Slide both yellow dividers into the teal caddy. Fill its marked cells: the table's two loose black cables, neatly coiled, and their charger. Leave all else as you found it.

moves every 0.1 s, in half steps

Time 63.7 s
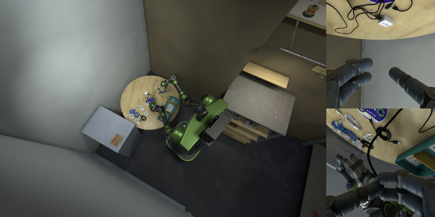C569 R499946472461559429586550493000t500496629i512504630m488504630e583950443 L468952454471544585404488474023t500521645i512480647m488480646e530963338

R500498498 L529514508469514536500
L527512508471514536500
L527512508471514536500i500499500
L526510506471514536500
L526510506471512536500
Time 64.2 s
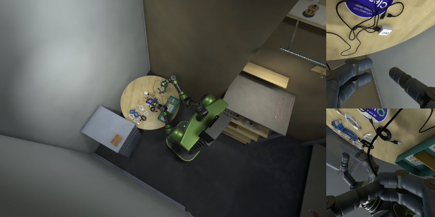C569 R499946472461559429586550493000t500496629i512504630m488504630e583949443 L473955456467554577409460489024t500521645i512480647m488480646e531963338

L524508505471512536500
L524506505472512537500
L524504505472512537500
L524502505472510537500
L524500505474510537500
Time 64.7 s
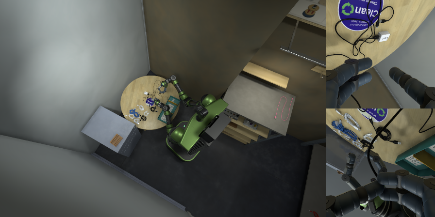C569 R499946472461559429586550493000t500496629i512504630m488504630e583949443 L478957457458559568423437507024t500521645i512480647m488480646e532963338

L523498503474510537500
L525498502474510539500
L525498502474510539500
L526494504474508539500
L526492504474508539500
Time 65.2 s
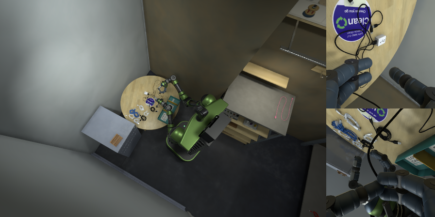C569 R499946472461559429586550493000t500496629i512504630m488504630e583949443 L483957458445558560444421526024t500521645i512480647m488480646e534964338

L526488504474508539500
L525488502477508540500t500501500m500499500
L527488502477508540500
L530486503477506542500
L531484503477506542500
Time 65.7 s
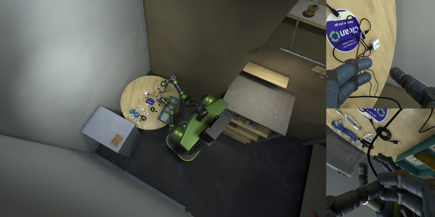C569 R499946472461559429586550493000t500496629i512504630m488504630e583949443 L488955459432550553471415543025t500522645i512480647m488479647e535964338

L532480505479506542500
L532480505479506542500
L534478504479506542500
L536476504479504542500
L538476503480504544500
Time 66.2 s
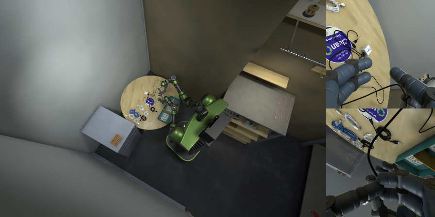C569 R499946472461559429586550493000t500496629i512504630m488504630e583949443 L495950460421536549499418557025t500522645i512480647m488479647e537964338

L542476504481504543500
L544474504481504543500
L546472503483504543500
L548470503484504545500
L550470503484504545500
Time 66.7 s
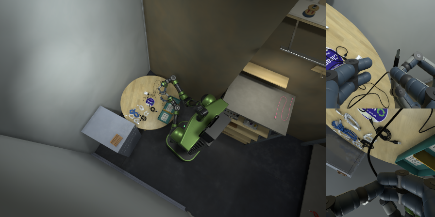C569 R499946472461559429586550493000t500496629i512504630m488504630e583949443 L503945461414518548522429567025t500522645i512480647m488479647e538964338

L549472501486502544500
L535480502491502531500
L518488500
hold
hold
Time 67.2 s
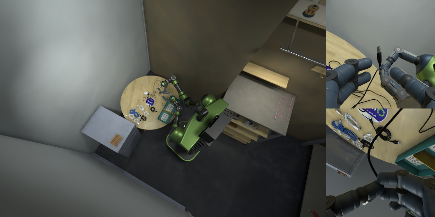C569 R499946472461559429586550493000t500496629i512504630m488504630e583949443 L510940462413501548539441571025t500522645i512480647m488479647e539964338

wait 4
R499500496 L499498496
hold
hold
hold
L477496506504504493500
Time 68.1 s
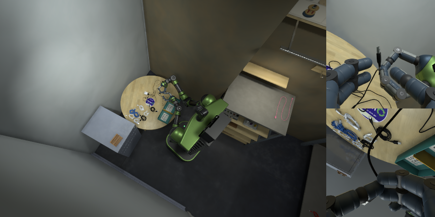C569 R499946472461559429586550493000t500496629i512504630m488504630e583950443 L510940462413501549539441571025t500522645i512480647m488479647e539964338

L456496513507508484500
L441494518508510482500
L443496520507508484500
L451498520
L461500517501502496500
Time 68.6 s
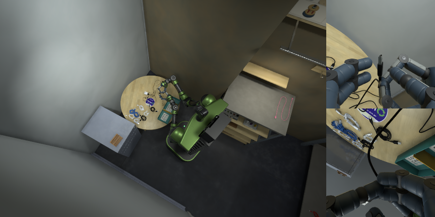C569 R499946472461559429586550493000t500496629i512504630m488504630e583950443 L500940466416508553536435566025t500522645i512480647m488479647e537963339

L476500512
hold
hold
Lt500497500i500504500m500504500
Lt500496500i500505500m500505500
Li500505500
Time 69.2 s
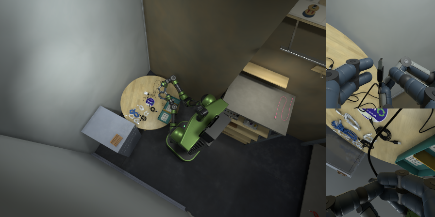C569 R499946472461559429586550493000t500496629i512504630m488504630e583950443 L497940467416508553536435567021t500520645i512482647m488482647e537963341

Lt500496500i500505500m500505500
Lt500496500i500505500m500505500
Lt500496500i500505500m500505500
Lt500496500i500505500m500505500
Lt500496501i500505500m500505500
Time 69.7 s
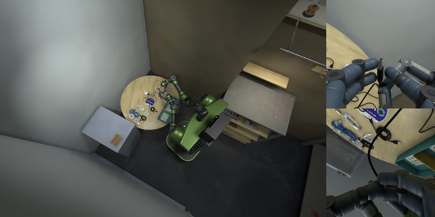C569 R499946472461559429586550493000t500496629i512504630m488504630e583950443 L497940467416508553536435567009t500515645i512488647m488488647e537963341

Rt500503498 Lt500496501i500505500m500505500
Lt500501500i500505500m500505500
Rt500502499 Lt500496498i500503499m500503499
Lt500490495i500507496m500507496
Lt500483492i500510494m500510494
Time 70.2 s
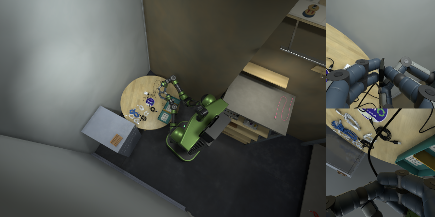C569 R499946472461559429586550493000t500496629i512504630m488504630e583950443 L497940467416508553536435567004t500513646i512493647m488492647e537963341

Li500511494m500511494
Li500511495
Rt500503498m500497499 Lm500512495
Ri500497499
Rt500504497i500496498m500496498
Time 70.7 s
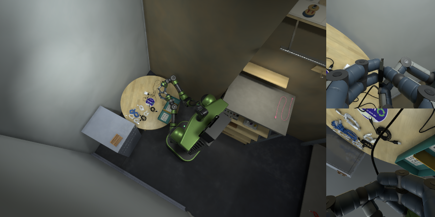C569 R499946472461559429586550493000t500496629i512504630m488504630e583950443 L497940467416508553536435567001t500511645i512493646m488492646e537963341

Rt500504497
Rt500505497i500496498
Rm500496497
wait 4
Rm500495498
hold
hold
Rt500504498i500497498m500496498
Rt500496499i500504499m500503499
Rt500486501i500514501m500513500
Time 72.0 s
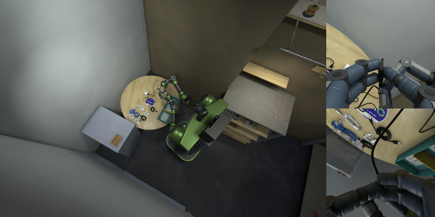C569 R499946472461559429586550493000t500496628i512504630m488504630e583950443 L497940467416508553536435567001t500511645i512493646m488492646e537963341

Rt500483501i500515500m500518500
Rt500484502i500515501m500516501 L500498498
hold
Rt500495500
hold
Ri500501500
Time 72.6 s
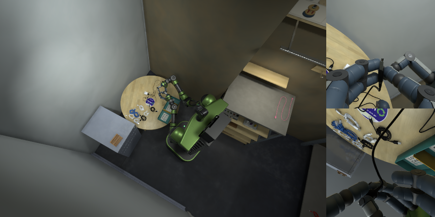C569 R499946472461559429586550493029t500476630i512522631m488523631e583950443 L497940467416508553536435567001t500511645i512493646m488492646e537963341

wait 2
R509486520
R517476545
R524466566
R526466568502500500500 L500498500501500498500
R531474552515500501500 L496498511507502486500
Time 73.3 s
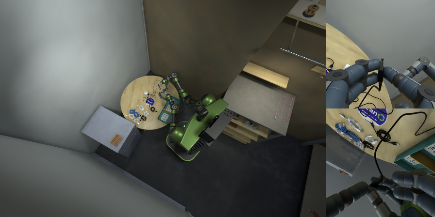C569 R501943480461559429586550493030t500476629i512523631m488523631e582945450 L497940467416508553536435567001t500511645i512493646m488492646e537963341

R535484533531500503500 L493494524514506472500
R537494518542498504500 L493492532517508461500
R538498514547498505500 L494490536521508458500
R538500512547498505500 L497486538521508458500
R538500512548498505500 L497486540523508458500
